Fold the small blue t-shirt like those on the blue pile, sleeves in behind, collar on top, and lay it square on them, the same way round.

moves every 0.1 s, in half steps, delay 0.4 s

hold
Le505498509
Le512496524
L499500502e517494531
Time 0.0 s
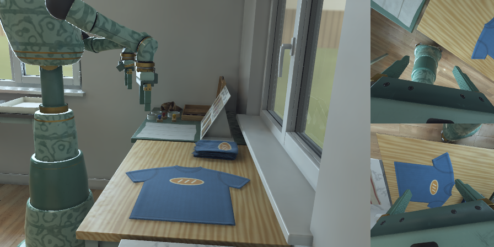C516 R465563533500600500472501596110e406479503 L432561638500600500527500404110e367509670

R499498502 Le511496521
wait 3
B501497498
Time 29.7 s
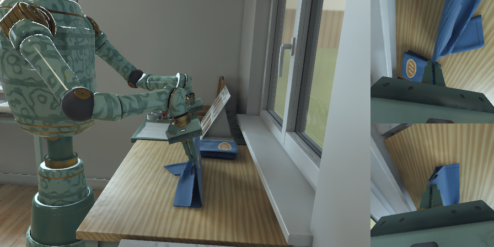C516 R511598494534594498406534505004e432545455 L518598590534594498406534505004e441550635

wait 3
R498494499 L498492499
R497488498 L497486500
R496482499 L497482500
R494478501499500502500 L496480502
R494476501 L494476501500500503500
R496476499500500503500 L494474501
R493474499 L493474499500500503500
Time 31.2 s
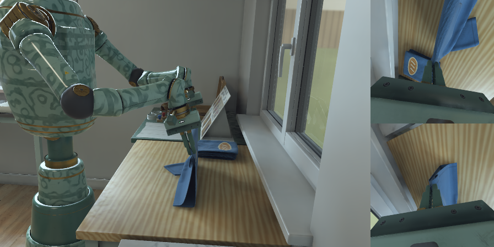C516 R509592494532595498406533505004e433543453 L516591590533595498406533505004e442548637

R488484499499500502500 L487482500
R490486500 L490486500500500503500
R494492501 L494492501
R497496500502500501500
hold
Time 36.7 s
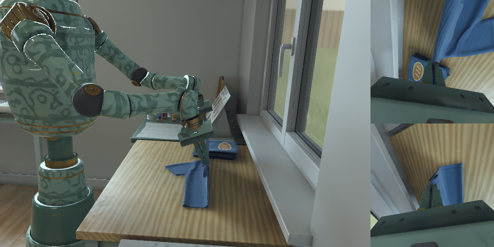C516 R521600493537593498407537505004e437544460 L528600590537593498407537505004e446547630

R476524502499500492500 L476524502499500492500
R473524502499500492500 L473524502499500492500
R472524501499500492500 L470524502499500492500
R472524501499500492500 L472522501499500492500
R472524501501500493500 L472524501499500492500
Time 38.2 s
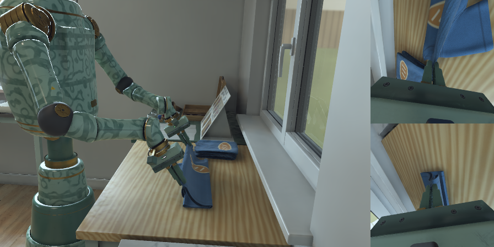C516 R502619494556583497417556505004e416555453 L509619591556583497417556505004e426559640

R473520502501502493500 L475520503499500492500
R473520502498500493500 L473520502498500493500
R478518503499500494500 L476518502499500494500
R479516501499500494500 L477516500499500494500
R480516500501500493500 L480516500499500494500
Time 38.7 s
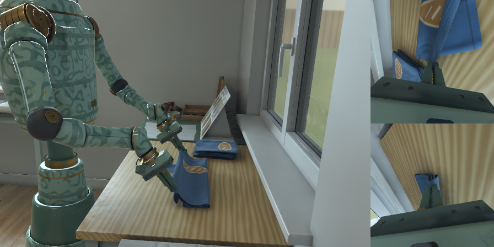C516 R496625495561579497421561504004e409558452 L503624591561579497421561505004e418562642

R480514500499500494500 L482514501499500494500
R482512501499500494500 L482512501499500494500
R486510502 L486510502501500496500
L492506501
R497502500
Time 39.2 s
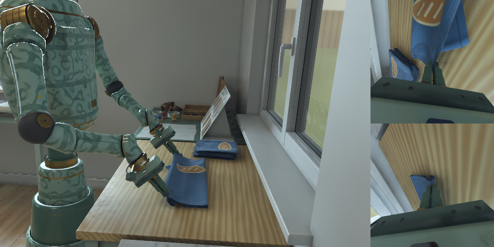C516 R489630495566575497425566504004e403561452 L496630592566575497425566504004e413564643

hold
hold
hold
hold
hold
hold
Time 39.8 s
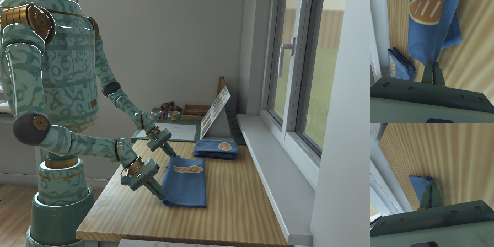C516 R486633495567574497426567504004e401562453 L493632592567574497426568504004e410565643

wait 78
R496500499 L494502501
R490502500500502497500 L492504501500500497500
R487506500 L489504501
R486508502500500497500 L486506502500500497500
R487508500500500497500 L486508502
R487506500500500497500 L487508500500500497500
R487506500 L487506500
R490506500500500497500 L489504501500500497500
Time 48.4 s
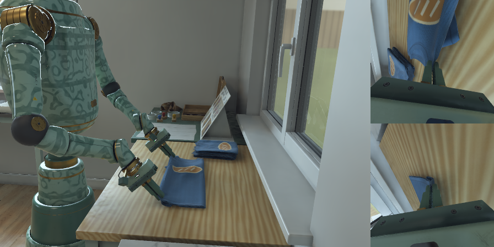C516 R485633495568573496427568504004e399563453 L492633592568573497427568504004e408565643

L494502501
hold
hold
hold
R499498502
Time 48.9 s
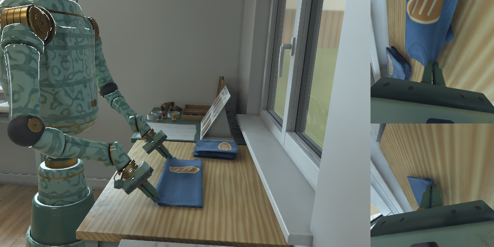C516 R482635495570571496429570504004e397563453 L489635592570572496428570504004e406566643

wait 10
R498500499500500500510 L500500500500500500510
R498500499500500500505 L500500500500500500505
hold
hold
R500500500500500500510 L499498502500500500509
hold
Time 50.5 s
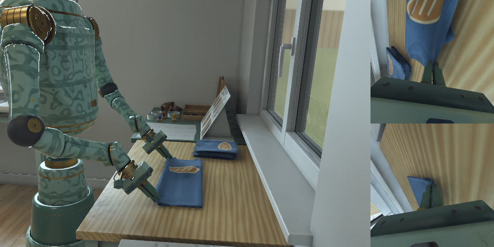C516 R482635495570571496429570504011e396563453 L489635592570572496428570504014e405566643

hold
hold
R497498500 L498498499
R492494501 L490494500
R482490501 L482490501
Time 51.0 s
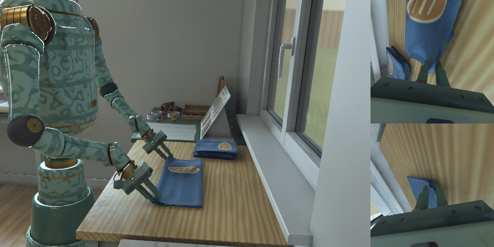C516 R482635495570571496429570504018e396563453 L489635592570572496428570504018e405566643

R479488501 L479490501
R477488500 L477490500
R479488501 L479488501
R479488501 L479488501500500500503
R479490501 L478488503500500500503
R479486501500500503508 L479486501500500500508
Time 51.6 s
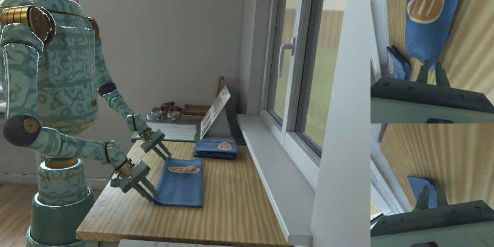C516 R479634495570572496429570504018e394563452 L486633592570572496428570504018e403566645

R483476502501500508500 L484476501499500507500
R487462500502500514517 L489462501501500516517
R488448499501500521500 L489448501501500521500
R486440502500500526510 L484440501503502525510
R484434501501500528500 L483434499504502528500
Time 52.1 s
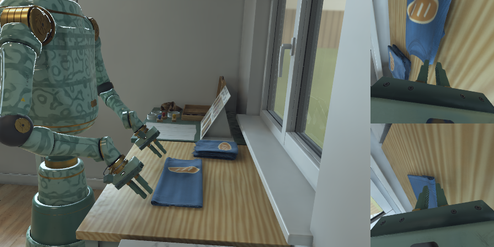C516 R473631496569572496428569504018e390562450 L480630593570572496428570504018e399565647

R483432502501500528509 L483432499502500530510
R483432502501500528500 L484432501501500528500
R483436502502500527507 L484436501502500527506
R486444502502500524500 L486444499503500522500
R490454500501500518500 L490454500502500517500
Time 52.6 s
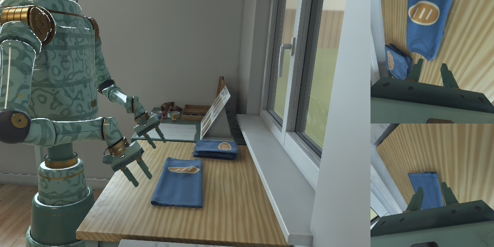C516 R470619496557582497418557505045e392558444 L477619593557582497418557505045e401563651

R494474501 L494474501500500510500
R497490500500500503500
R499500502
hold
hold
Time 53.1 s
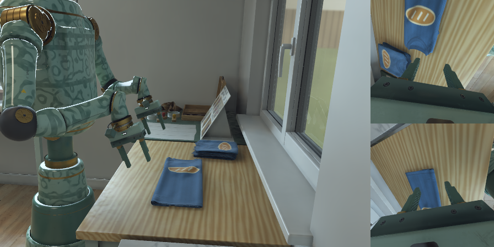C516 R465603496537593498407537505061e398556443 L472603593537593498407538506061e407563650

hold
R500500500
R502500501 L500500500
hold
R500500500
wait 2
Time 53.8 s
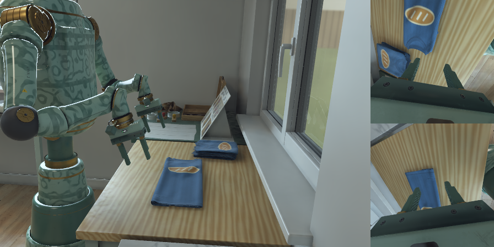C516 R465601496534594498406535505061e399556443 L472601593535594498406535506061e407563649

B500501497
B500502490
L500500500 B500504480
B500506470
B500508459
B500510450
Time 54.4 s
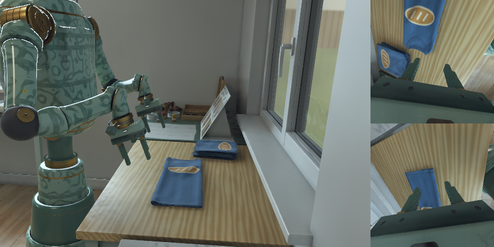C516 R465601496534594498406535505061e399556443 L472601593535594497406535506061e408563649

B500512442
B500513435
B500514428
L500500500502500501500 B500515423
B500516420
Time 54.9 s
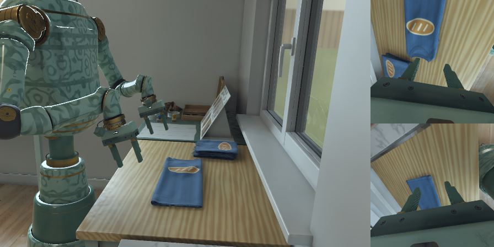C516 R459601491534594495407535515061e386556445 L476601586534594494407535515061e419563648

B500517417
B500517416
B500517416
B501517417
B501516420
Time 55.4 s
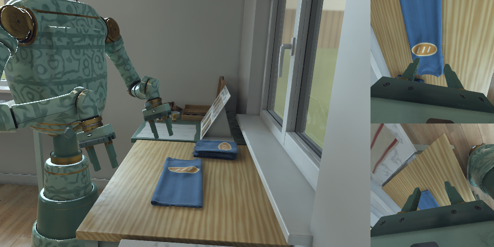C516 R440601478531594485415535540061e359556454 L483601565531594485415534540061e444563641

B500515424
B500514429
L497498500 B500513436
B500511443
R501500498502500501500 B500510452
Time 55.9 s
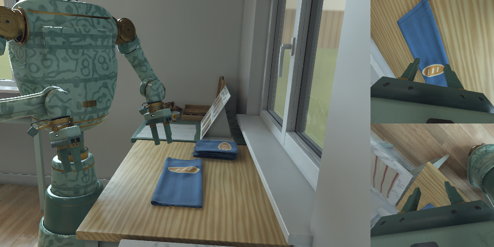C516 R417601472526594477431535563061e332556472 L483601542525594477431534564061e469563626

B500508462
B500506471
B500503481
B500502491
hold
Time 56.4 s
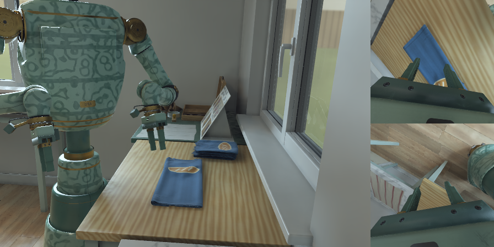C516 R399601471520594472446534577061e316556491 L479601525519594472447534578061e483563611

hold
hold
hold
hold
R500508500e499504494 L500508500e507504498
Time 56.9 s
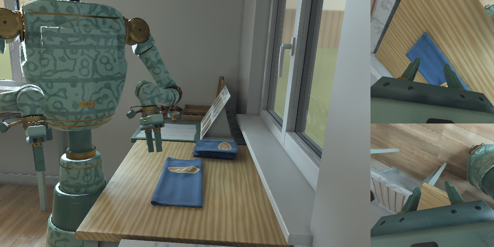C516 R394601472518594471451534580061e313556496 L477601521518594471452534581061e487563606

R500524500e499516489 L500524500e515516497
R500540500e498530486 L500540500e518530496
R500552500e498538486 L500552500e518536496
R499554502e499538489 L502554501e517538498
R500550500e499538489 L500550503e515538497
R500544500e499538489 L500544500e514538495
